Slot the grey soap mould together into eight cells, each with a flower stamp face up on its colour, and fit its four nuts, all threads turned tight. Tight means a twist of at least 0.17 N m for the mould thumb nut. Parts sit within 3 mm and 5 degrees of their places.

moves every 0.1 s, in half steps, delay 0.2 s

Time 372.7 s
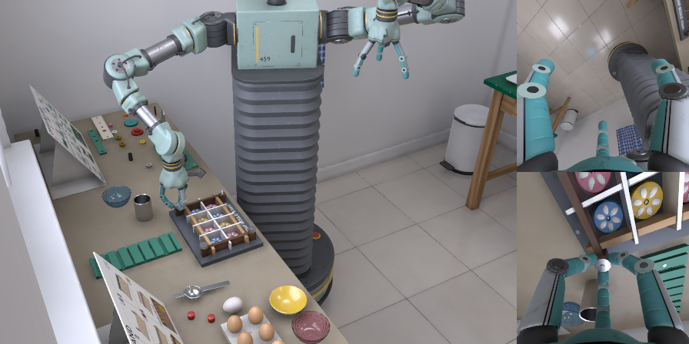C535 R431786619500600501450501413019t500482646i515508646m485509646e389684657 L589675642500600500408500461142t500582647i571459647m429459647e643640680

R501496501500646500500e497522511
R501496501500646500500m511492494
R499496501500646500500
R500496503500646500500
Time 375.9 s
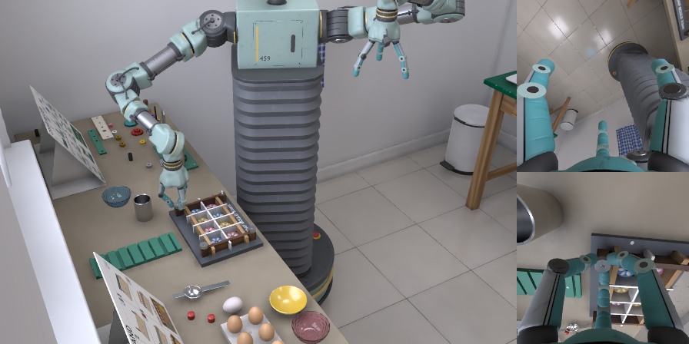C535 R430786620500600500600500509020t500482646i515507646m485511647e386704670 L589675642500600500408500461142t500582647i571459647m429459647e643640680

Rt500497500i502500499m497502500
Ri501499499
hold
hold
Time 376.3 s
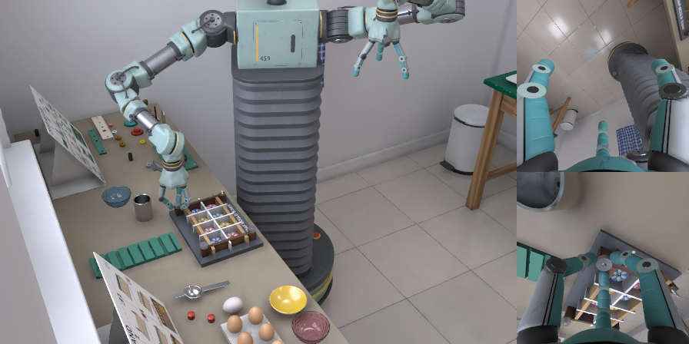C535 R430786619500600500590500545027t500479646i519510647m482513647e386702668 L589675642500600500408500461142t500582647i571459647m429459647e643640680

R500498503499502499500t500504500i500501500m503496500
R500496503499504499500
R500496503500508500500t500504500m504496500
R500496503500508500500t500505500m504496500
R501498504500510500500m502498500
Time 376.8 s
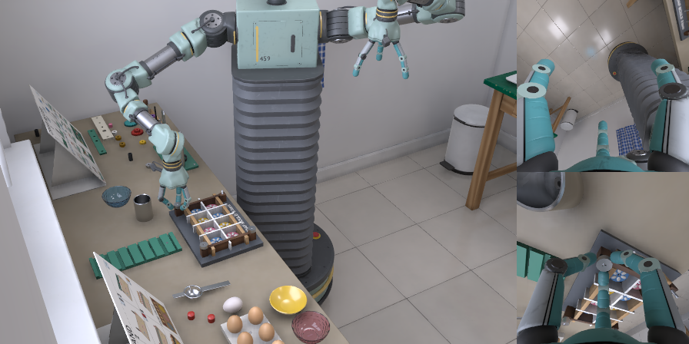C535 R430786619500600500590500544025t500481646i519511646m483511647e386702669 L589675642500600500408500461142t500582647i571459647m429459647e643640680

R501498504500512500500t500503499i496498499m504497498
R501498504500520500500t500508495i488493495m512493493
R501498504500530500500t500515491i481489489m520488487
R500498503500536500500t500519489i478488487m524486484
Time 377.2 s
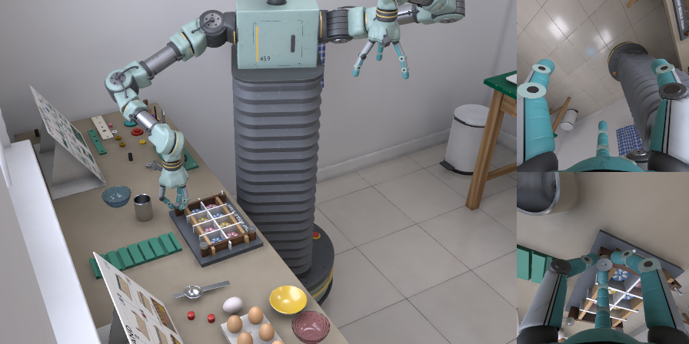C535 R430786619500600499592500538022t500483647i519511646m484510647e386702669 L589675642500600500408500461142t500582647i571459647m429459647e643640680

R500498503500540500500t500518490m522486485
R500496503500540500500m521485485
R501496504500540500500i477491488m520484486
R501496504500540500500m519482486
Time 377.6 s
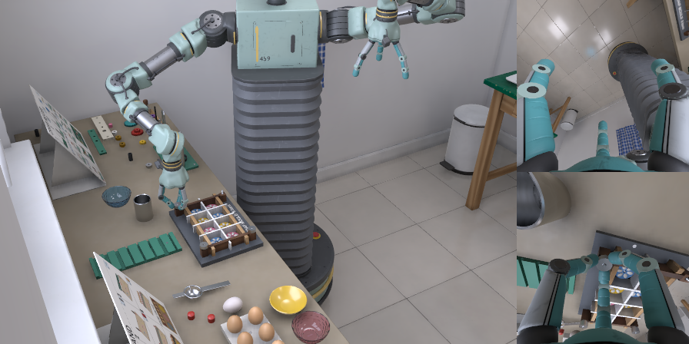C535 R430786619500600500598500520018t500484646i518508645m487510646e386703669 L589675642500600500408500461142t500582647i571459647m429459647e643640680

R501496504500538500500i476494487m518481486
R500496506500532500500
R501496504500524500500i474496487m516480486
R501496504500518500500
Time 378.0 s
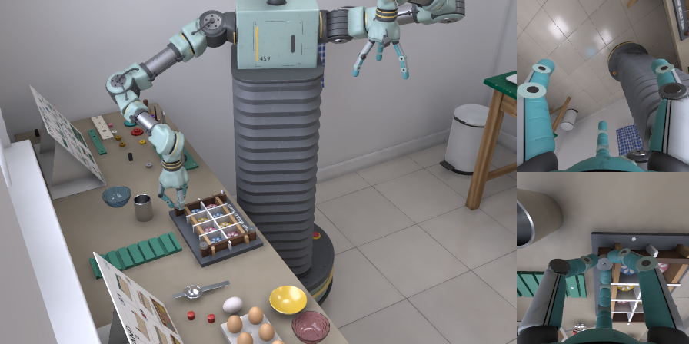C535 R430786619500600499600500496018t500484646i519506645m489512646e386705670 L589675642500600500408500461142t500582647i571459647m429459647e643640680

R501496504500514500500m516479486
R500496503500498500500i473497487m516479486
hold
Ri473497486m520487486
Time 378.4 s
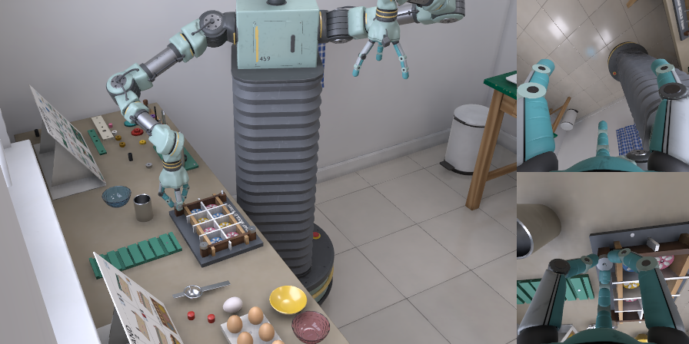C535 R430786619500600499599500484018t500485645i519506645m487508646e387705671 L589675642500600500408500461142t500582647i571459647m429459647e643640680

hold
R506496500t500514492m520499490
Rt500511494i480492490m515497493
R508496500t500504498i491498497m506500498
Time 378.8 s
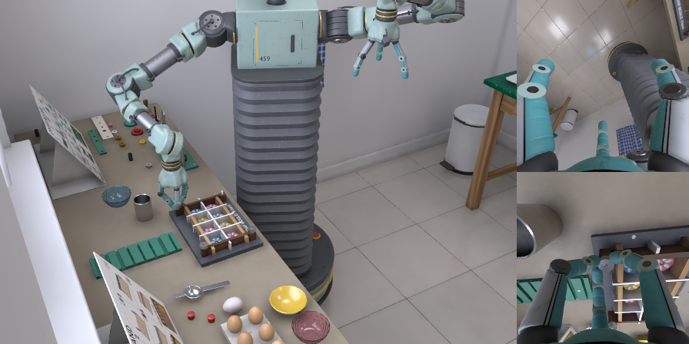C535 R429786619500600500599500487016t500487644i518509646m486498643e386705671 L589674642500600500408500461142t500582647i571459647m429459647e643640680

R510494502500498500500t500499500i500500501m499499500
R511494503500494500500t500498500i501501500m498500500
R511496503500490500500t500498500i502503500m497502500
R508496503499482499500t500498499i502503499m497503500
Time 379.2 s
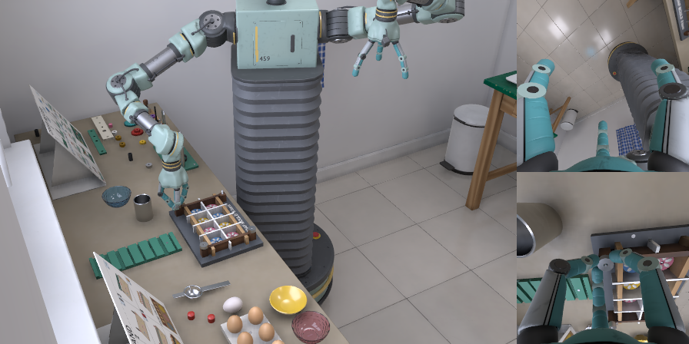C535 R430786619500600500599500487019t500485645i521508646m485498644e387705670 L589674642500600500408500461142t500582647i571459647m429459647e643640680

R507496504499472499500t500494499i504505500m493508501
R504496504500438500500t500493500i502503500m495511502
R503498503500404500500t500493500i500501500m497510502
R500498500500414500500t500497501i498500501m499507502
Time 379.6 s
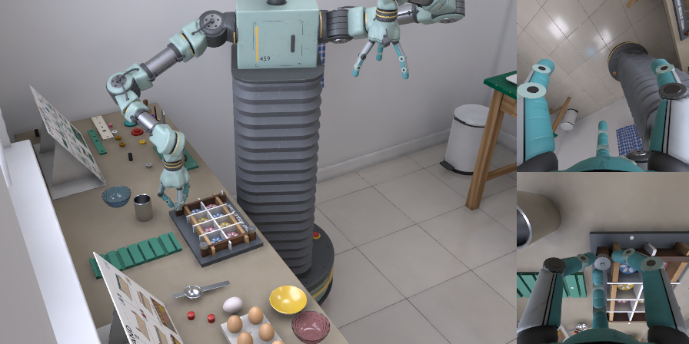C535 R431786619500600499600500500029t500478645i523512646m480502644e387705670 L589675642500600500408500461142t500582647i571459647m429459647e643640680

R500498500500450500500m500504501
Rt500501501
hold
R500496503
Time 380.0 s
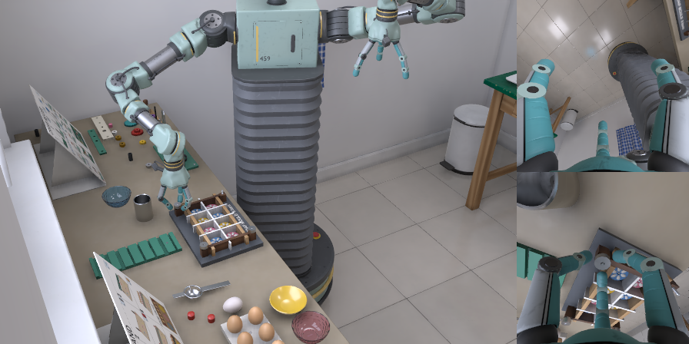C535 R431786619500600500590500543035t500474646i522512647m478511646e387703668 L589675642500600500408500461142t500582647i571459647m429459647e643640680

Rt500503500i496498500m503499500
R500496503500504500500t500505500i495497500m504498500
R499498501500506500500t500505500i495497500
R497498503500508500500t500505500i495497500m504498500
R497498503500508500500t500505500i495497500m504498500
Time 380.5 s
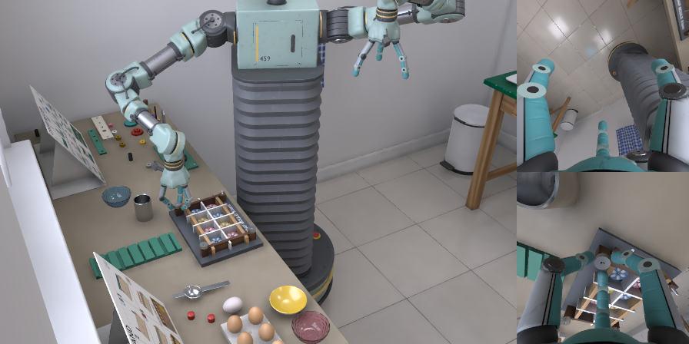C535 R431786619500600500591500542028t500478647i519511647m481511646e387703668 L589675642500600500408500461142t500582647i571459647m429459647e643640680

R497498503500510500500t500500499i499499499m504498500
R498498504500512500500t500500499m504498500
R498498504500520500500m502499500
R500498503500530500500t500508497i489493495m508496496
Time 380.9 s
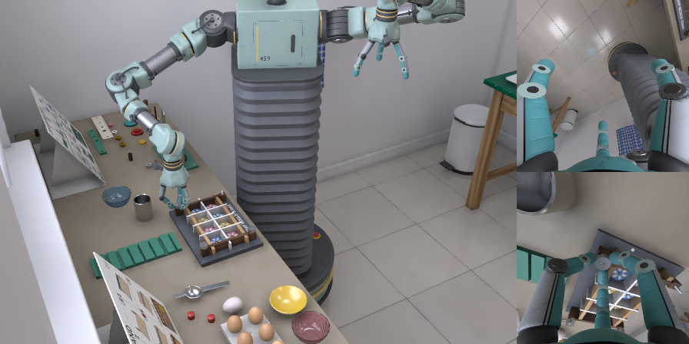C535 R431786619500600500593500537023t500480647i517510648m485509647e386703669 L589675642500600500408500461142t500582647i571459647m429459647e643640680

R499498501500536500500t500513495i483490492m514492492
R499498501500540500500i485491493m512492493
R499498501499540501500t500512495i483491492m514491492
R500498503500540500500t500513494i480491489m515488490
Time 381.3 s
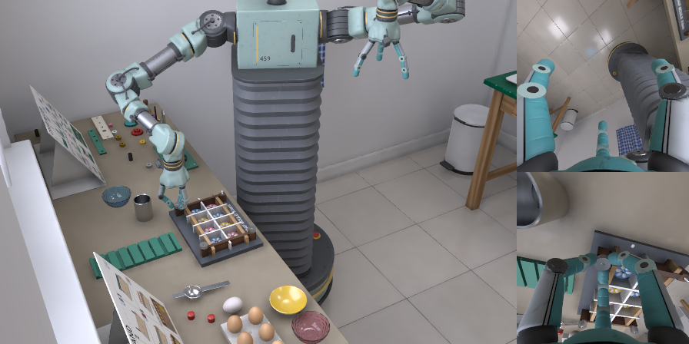C535 R431786619500600500598500520019t500482646i516508647m486509646e386704669 L589675642500600500408500461142t500582647i571459647m429459647e643640680

R500498503500538500500t500515493i477490487m517486488
R500498503500540500500t500517492i474490485m518484487
R500498503500540500500t500519491i472490483m519482485
R500496503500540500500i471491483m518481486
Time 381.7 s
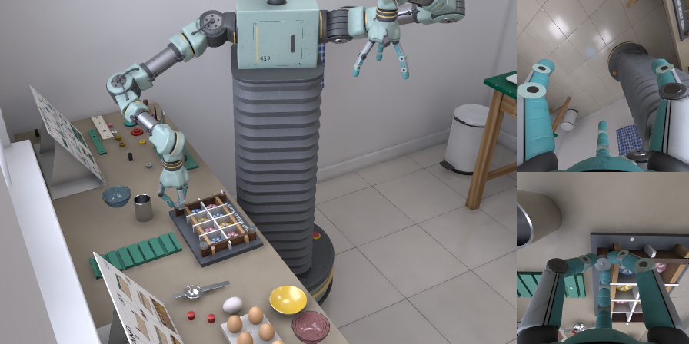C535 R431786619500600500600500496019t500482646i517506647m488511646e387705670 L589675642500600500408500461142t500582647i571459647m429459647e643640680

R500496500500532500500i472493484m517479486
R500496500499522501500i473495485
R499496499499516501500t500519490i472497485m516477485
R499496499497514500500
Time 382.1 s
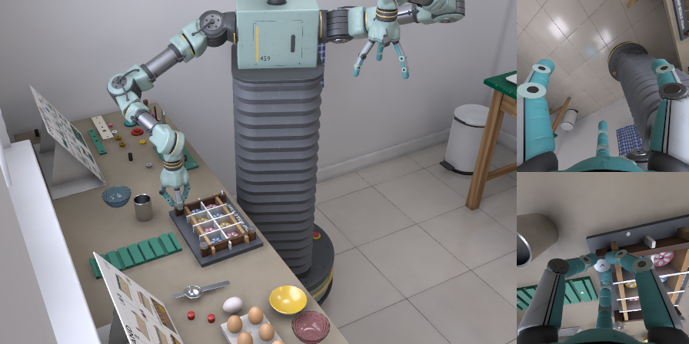C535 R431786620500600500597500474018t500483646i516503646m489513646e387707671 L589675642500600500408500461142t500582647i571459647m429459647e643640680

R499496499499514499500i471498485m515475485
R499496499499514499500
R499496499500514500500i471500485m514473485
R499496499500514500500
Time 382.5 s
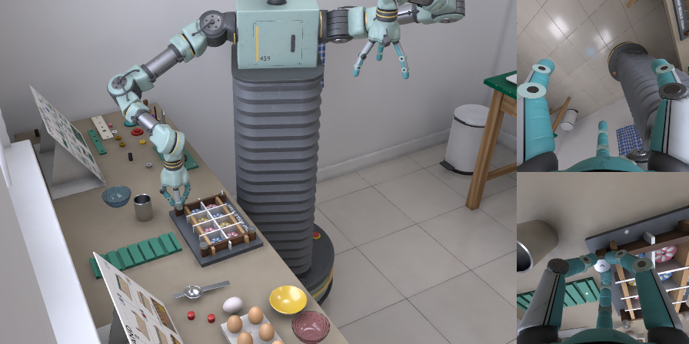C535 R431786620500600500594500466018t500483646i515503646m489513646e387707671 L589675642500600500408500461142t500582647i571459647m429459647e643640680

R499496499500514500500
R500498503500500500500i476493486m514472485
hold
hold
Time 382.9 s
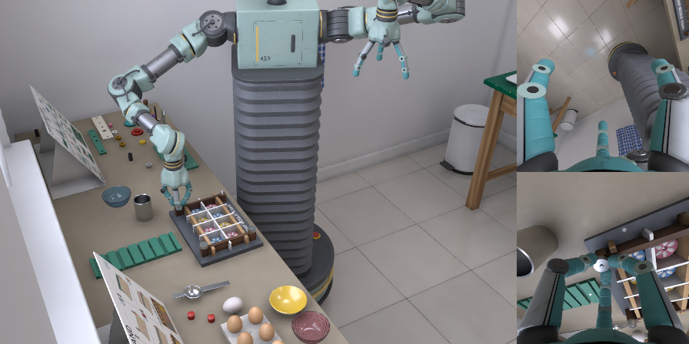C535 R431786620500600500591500459018t500482646i512510646m488513646e387708672 L589675642500600500408500461142t500582647i571459647m429459647e643640680

R499498501
Ri478493487m514472484
Rt500519491i481492489m515476486
R497498500t500509496i490497495m508491495
Rt500499500i500501500m500501500
R496496498t500498500i501501500m498501500
R494494497t500497500i501501500m496500500
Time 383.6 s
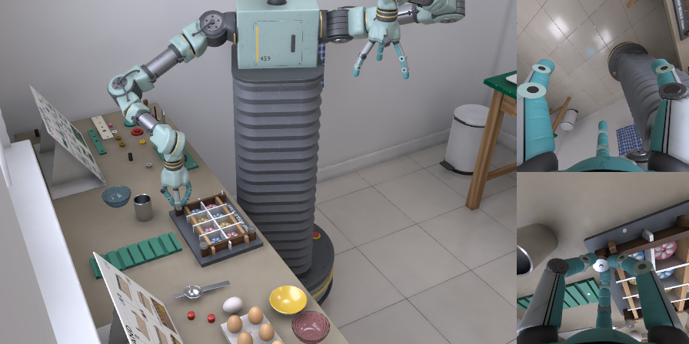C535 R431786620500600500593500462018t500481647i512509646m488512646e387708671 L589675642500600500408500461142t500582647i571459647m429459647e643640680

R494480500500500500500t500496500i502502500m496500500
R496464504500498500500t500492500i508505499m490502500
R488456522500488500500t500494500i509504499m491501500
R478462546500478500500i508502500
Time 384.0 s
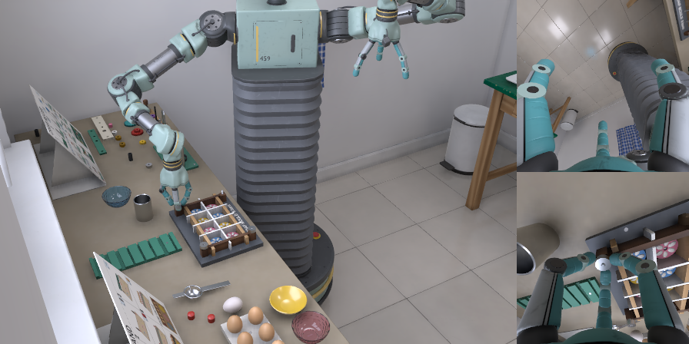C535 R430785619500600500592500462025t500478647i516512647m485514646e387707671 L589675642500600500408500461142t500582647i571459647m429459647e643640680

R463476580500460500500
R449486606500446500500i501499500
R439494627500436500500
R433498635500430500500m500499500
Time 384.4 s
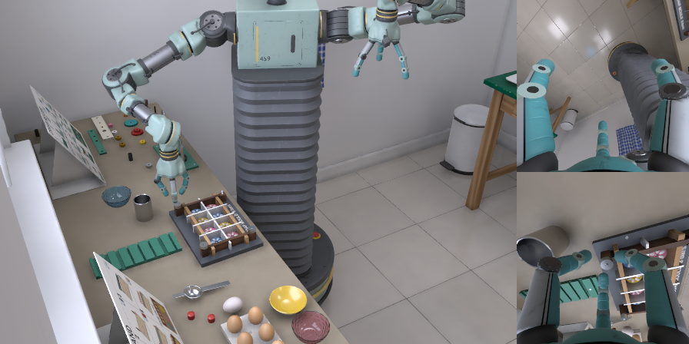C535 R427778625500600500596500473040t500472647i524515646m476515646e381701677 L589675642500600500408500461142t500582647i571459647m429459647e643640680

R431498640500428500500
R431498640500426500500
R431498640500428500500
R431498640500428500500
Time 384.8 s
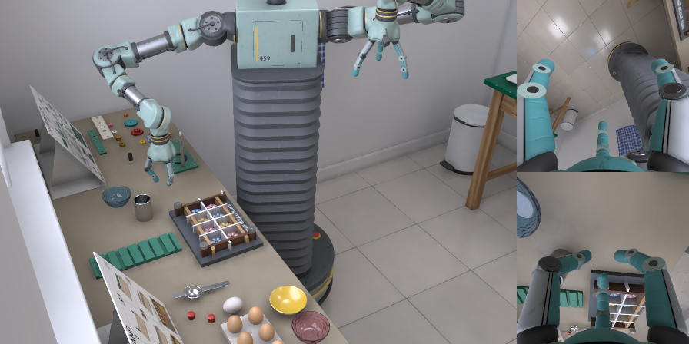C535 R415778648500600500599500514040t500472647i524514646m476514646e371688694 L589674643500600500408500461142t500582647i571459647m429459647e643640680

R433500638500428500500
R434502637500430500500
R440516623500436500500
R449530606501444501500
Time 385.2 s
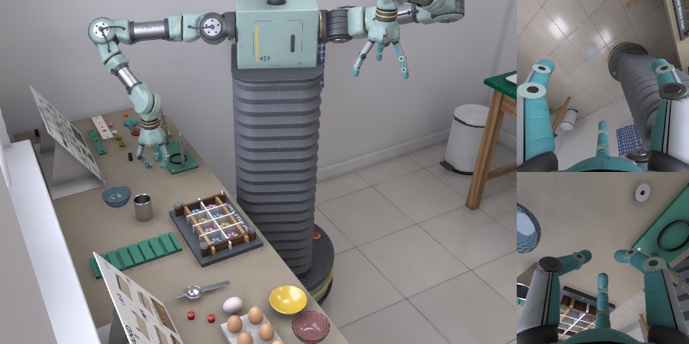C535 R403778673500600499583501556040t500472647i524514646m476514646e367670709 L589675642500600500408500461142t500582647i571459647m429459647e643640680

R463548577500460500500
R476558550500474500500
R489556527500488500500
R495546513501494501500
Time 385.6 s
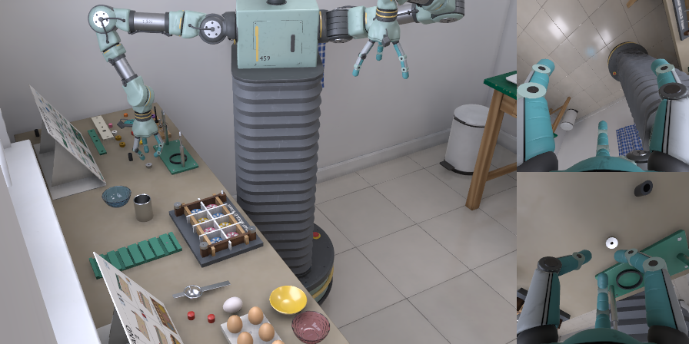C535 R393783693500600500558501582040t500472647i524514646m476514646e367662713 L589674642500600500408500461142t500582647i571459647m429459647e643640680

R500526506
R501512501
R501500501
hold
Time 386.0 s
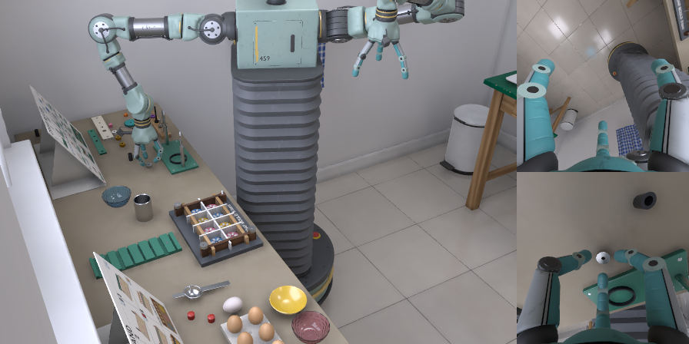C535 R392792696500600500553500585040t500472647i524514646m476514646e367669711 L589675642500600500408500461142t500582647i571459647m429459647e643640680

hold
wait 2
R501512501499500499500t500505500i496498500m504498500
R503526503
R503530503t500505500
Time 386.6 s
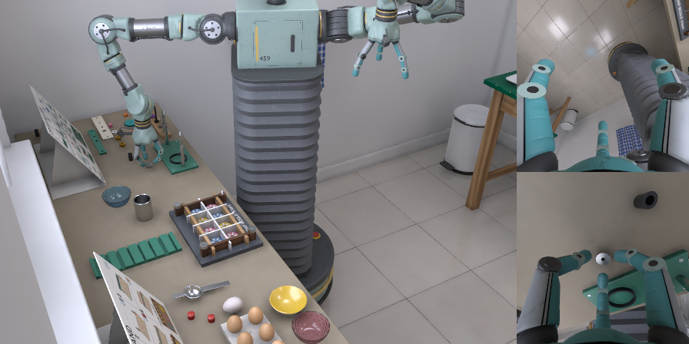C535 R392792696500600500553500585040t500472647i524514646m476514646e367669711 L589674642500600500408500461142t500582647i571459647m429459647e643640680

R503520503t500505500i496498500m504498500
R501510501t500505500i496498500m504498500
Rt500505500i496498500m504498500
Rt500505500i496498500m504498500
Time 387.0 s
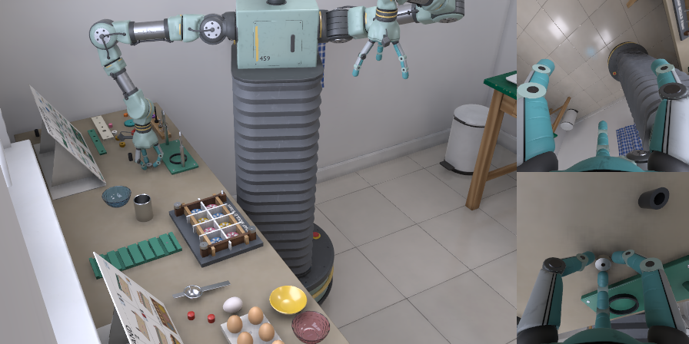C535 R392797696500600500553500585030t500478647i520512646m480512646e367673710 L589675642500600500408500461142t500582647i571459647m429459647e643640680

Rt500505500i496497500m504498500
Rt500501500i500499500m500499500
Rt500504498i495497498m505497498
Rt500507496i491495495m509494495
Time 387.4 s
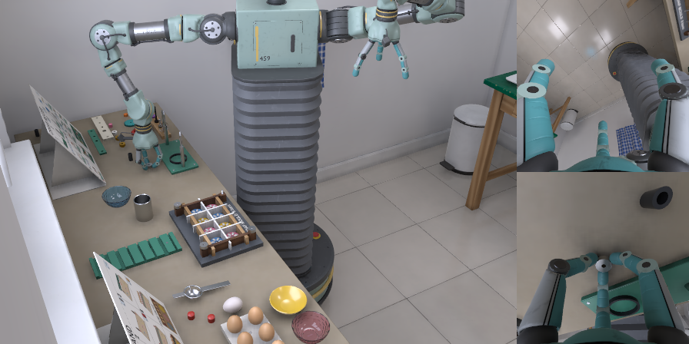C535 R392797696500600499553500585022t500482647i517510647m483510647e367674710 L589675642500600500408500461142t500582647i571459647m429459647e643640680

Rt500509495i489493494m511494494
hold
hold
R501494501
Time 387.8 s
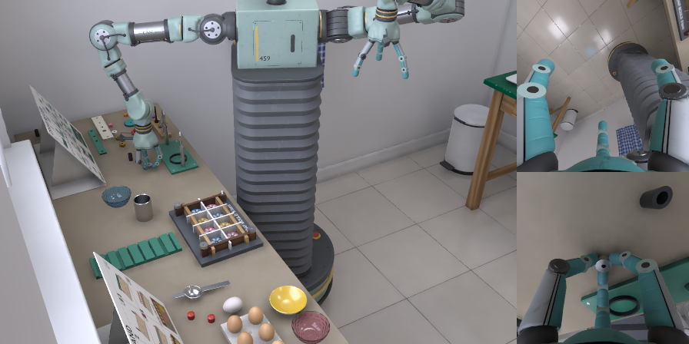C535 R392798696500600499553500585020t500483646i516510646m484509646e367674710 L589675642500600500408500461142t500582647i571459647m429459647e643640680

R501488501
R501468501500498500500
R504446496500490500500
R512422475501468501500
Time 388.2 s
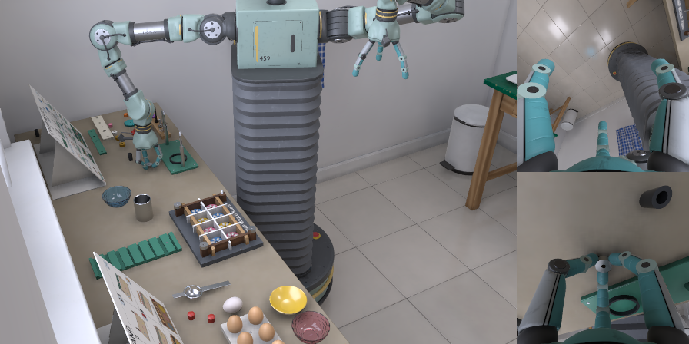C535 R392797696500600500553500585019t500483646i516510646m484509646e367674710 L589675642500600500408500461142t500582647i571459647m429459647e643640680

R521414452501440501500
R533424430500412500500
R540444418500394500500
R550464411500380500500
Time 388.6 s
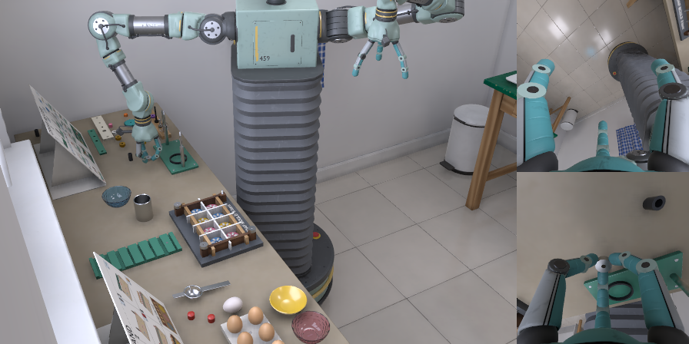C535 R393786692500600500538500592019t500483646i516510646m484509646e367665712 L589674642500600500408500461142t500582647i571459647m429459647e643640680

R555478409500372500500
R559488414500368500500
R562494417499368499500
R567496423499368499500
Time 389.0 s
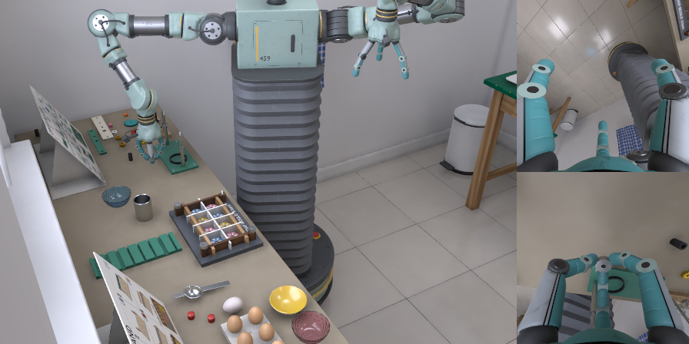C535 R401778676500600500470500596019t500483646i516510646m484509646e367666708 L589675642500600500408500461142t500582647i571459647m429459647e643640680

R571496427500368500500e514590454
R575496431499368501500
R578496434499368501500
R582498441499368501500
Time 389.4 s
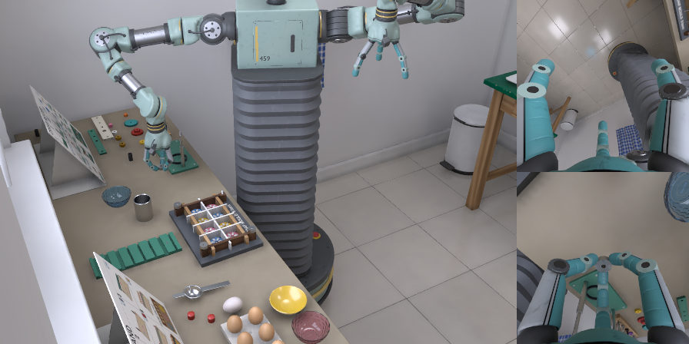C535 R413778662501600500411500545019t500483646i516510646m485509646e369681703 L589674642500600500408500461142t500582647i571459647m429459647e643640680

R586498446500368500500
R589498451500368500500
R593498456500368500500
R597498463500368500500
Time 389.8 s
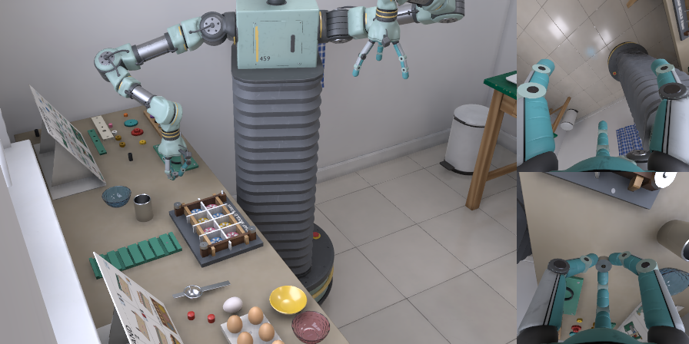C535 R427778651500600500406500466019t500483646i516510646m485509646e374695690 L589675642500600500408500461142t500582647i571459647m429459647e643640680

R601496467500368500500
R604496470500370500500
R605496474500372500500
R598498481499384499500
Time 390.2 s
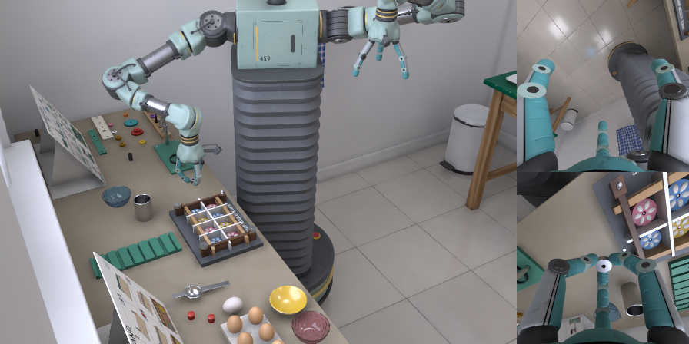C535 R444778643500600500460500408019t500483646i516510646m485509646e383703674 L589675642500600500408500461142t500582647i571459647m429459647e643640680

R587498490499400499500e567482411
R560506496500432500500e553476431
R534512498500462500500e537482454
R511514500500486500500e516496482
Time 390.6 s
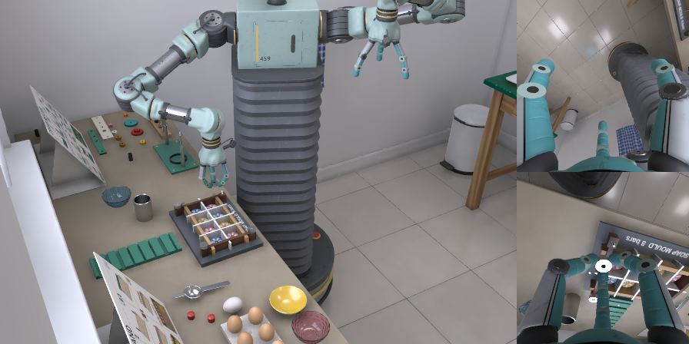C535 R462778639500600500531500405019t500483646i516510646m485509646e395704658 L589675642500600500408500461142t500582647i571459647m429459647e643640680

hold
R497502503
hold
hold
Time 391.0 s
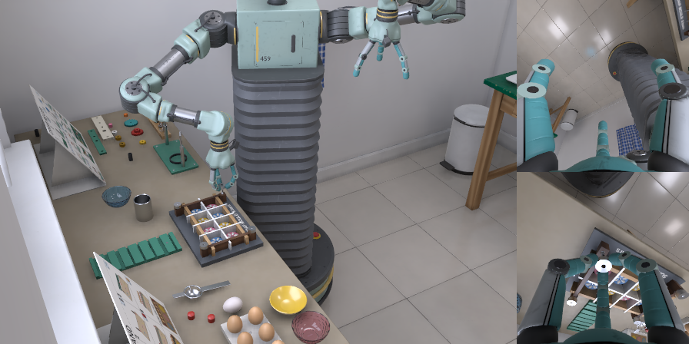C535 R466780638500600500547500412019t500483646i516510646m485509646e400702652 L589675642500600500408500461142t500582647i571459647m429459647e643640680

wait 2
R500498503
R501500504
R500504506e506492492
R500508506e507492490
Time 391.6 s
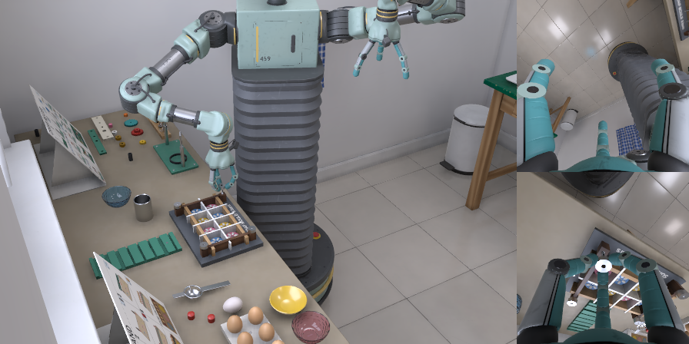C535 R466780638500600500547500412019t500483646i516510646m485509646e400702652 L589675642500600500408500461142t500582647i571459647m429459647e643640680

R500508503e507492490
R501508501
R501510501
R499510501
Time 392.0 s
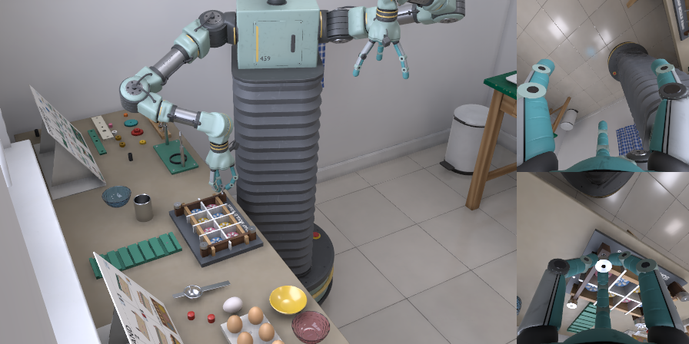C535 R466782639500600500547500412019t500483646i516510646m485509646e400701651 L589675642500600500408500461142t500582647i571459647m429459647e643640680

R500510503
R499510501
R500508503
hold
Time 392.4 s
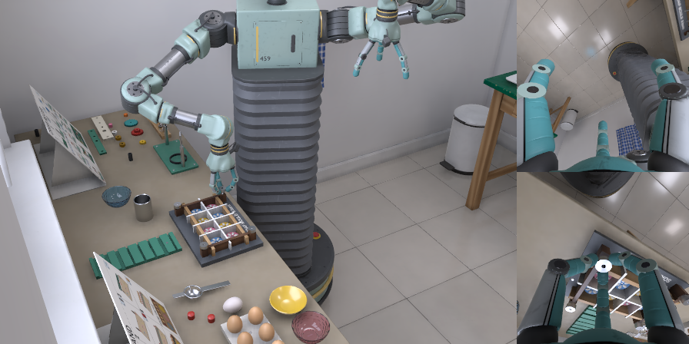C535 R466784639500600500547500412019t500483646i516510646m485509646e401702651 L589675642500600500408500461142t500582647i571459647m429459647e643640680

hold
R499498501
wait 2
R499498501500546500500t500508497m511495495
R500498500500592500500i489493494m512495494
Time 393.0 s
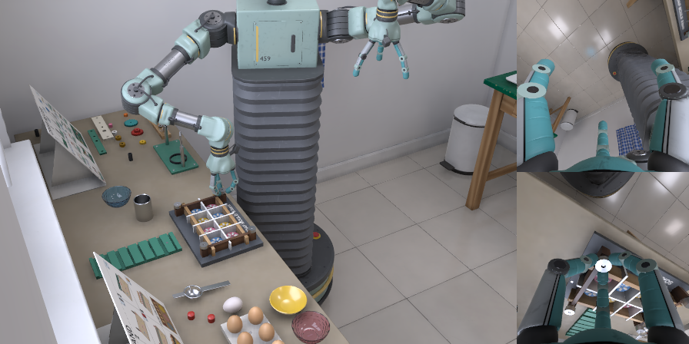C535 R466785639500600500547500412020t500483646i516509646m485509646e401702651 L589675642500600500408500461142t500582647i571459647m429459647e643640680

R500498500500628500500
R500498500500636500500t500509496i488494494m511494494
R500498500500636500500
R500498500499636501500e501546530
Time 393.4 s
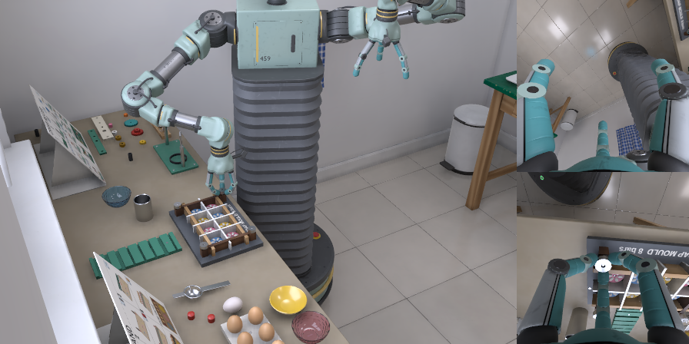C535 R466785639500600500495500400020t500483647i517508646m485509646e401706654 L589675642500600500408500461142t500582647i571459647m429459647e643640680

R500498500499636501500
R500498500497636500500
R499498499497636500500e502524517
R499498499497636500500e503508506
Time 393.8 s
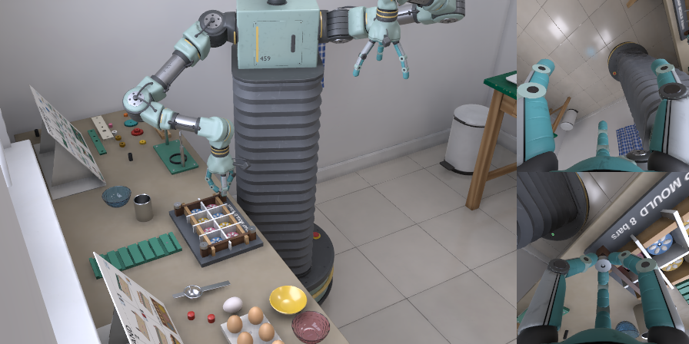C535 R466785639500600501422500437019t500483647i516508646m485509646e400714659 L589675642500600500408500461142t500582647i571459647m429459647e643640680

R499498499500636500500e501500499
R499498499500636500500e501500499
R497498500500636500500i489495495m511493495e500500497
R497498500499636501500e501500499
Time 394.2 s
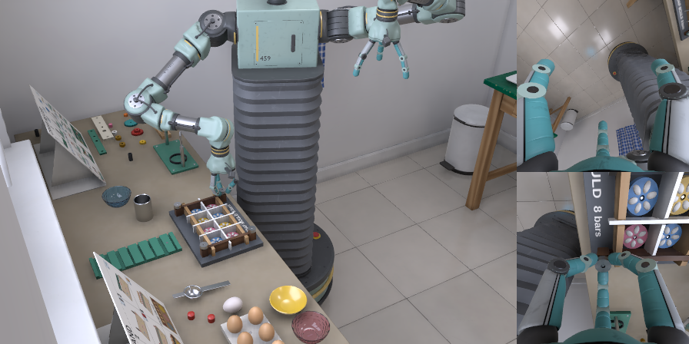C535 R467785639500600500401500515019t500483646i516509646m485509646e401717661 L589675642500600500408500461142t500582647i571459647m429459647e643640680

R497498500499636501500e500498497
R499498501500636500500e501502501
R499498501500636500500e500502500
R499498501500636500500e501500499
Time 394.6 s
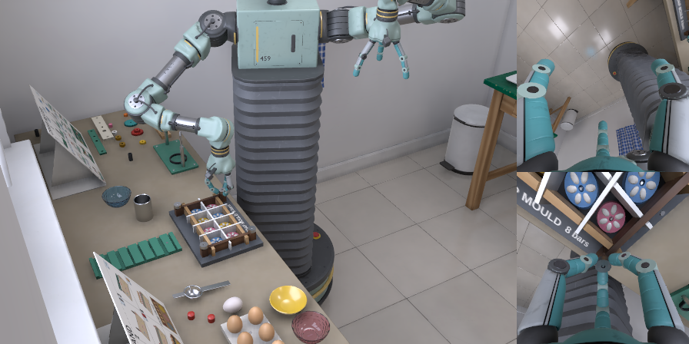C535 R467785638500600500445500584020t500483646i515510646m484509646e401717661 L589674642500600500408500461142t500582647i571459647m429459647e643640680

R499498501500636500500e501500499
R499498501500636500500e501500499
R499498501500636500500e501500499
R499498501499636501500e501502499
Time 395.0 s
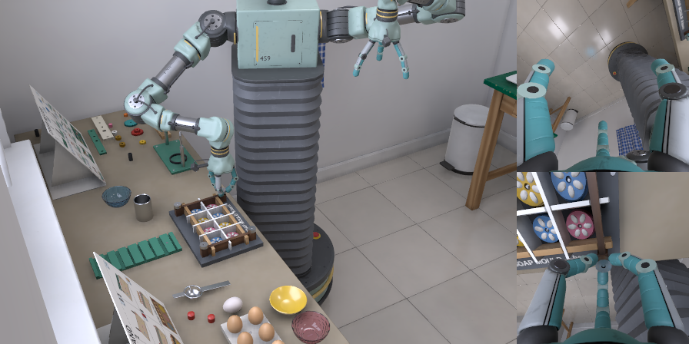C535 R466785638500600500525500597019t500483646i516510646m484509646e401717662 L589675642500600500408500461142t500582647i571459647m429459647e643640680

R500498503499636501500e503500497
R500498503500636500500e503504500
R499498501500636500500e503506503
R499498501500628500500
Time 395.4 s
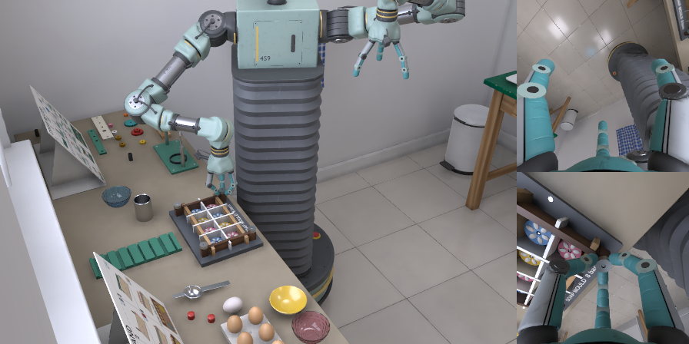C535 R466785638500600500589501546019t500483646i516510646m485509646e401717662 L589675642500600500408500461142t500582647i571459647m429459647e643640680

R500498503500590500500
R500498503499546499500
hold
hold
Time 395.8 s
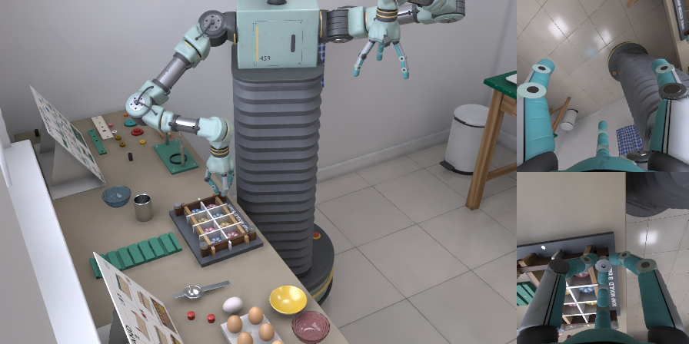C535 R466785638500600500598500479019t500483646i516509646m485509646e401720664 L589675642500600500408500461142t500582647i571459647m429459647e643640680

R500498500
R500498500500496500500t500507497i491495495m508495495
R500498500500484500500t500502499i497498499m503498499
R501498501500464500500t500499500i501500500m499500500
R499498501500426500500t500498500i502501500m498501500
